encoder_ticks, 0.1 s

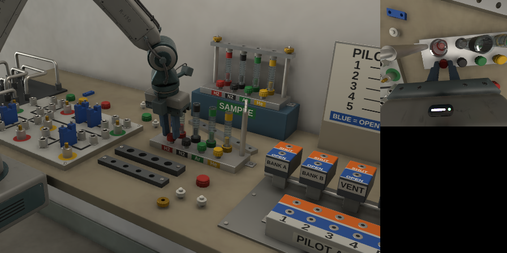R joints 23 26 -13 114 21 33 -51, 475 -255 902, 17 0 -99, 0 -100 0, 22. Torso joints 490. Base. Camera -357 -849 1369, 77 49 -40, 55 -83 3
2315,2349,1901,3346,2283,2429,1463,22,490,0,0,2048

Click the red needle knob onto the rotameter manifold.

2314,2347,1900,3345,2281,2431,1465,33,490,0,0,2048
